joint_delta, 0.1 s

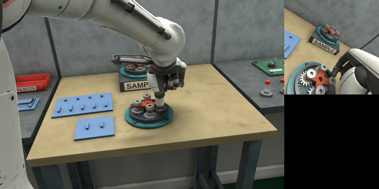R joints 29 4 114 22 30 -50, 602 -221 892, 6 -1 -100, 98 -17 6, 11, tips 20 43 154, 25 87 156, 9 64 89, -14 60 79, -31 59 72. Torso joints 363. Base. Camera -82 -171 1289, 88 1 -47, -2 -100 -6

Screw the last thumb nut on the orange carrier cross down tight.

R500500500499500503504t501496500i499505499m500499503r500499503l500499501 B500500500
